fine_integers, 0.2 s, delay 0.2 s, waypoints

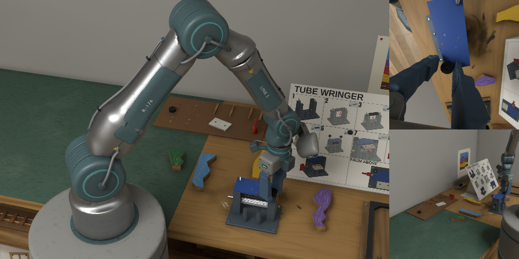R 414 -303 123, 0 0 -100, 97 -23 0, 33. Base. Camera -662 -732 1238, 66 43 -62, 52 -85 -3
41363,-30258,12275,-24648,-19425,39,3299,0,0,0

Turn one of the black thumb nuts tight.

41340,-29516,12238,-18894,-25066,-142,3299,85,-51,0
